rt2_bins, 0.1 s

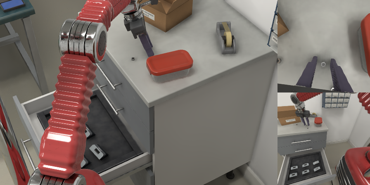R 504 555 440, 29 -8 -95, -28 -96 -1, 36. Camera 25 -637 1506, 24 66 -71, 93 -37 -3

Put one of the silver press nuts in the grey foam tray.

0 128 128 128 128 128 128 254
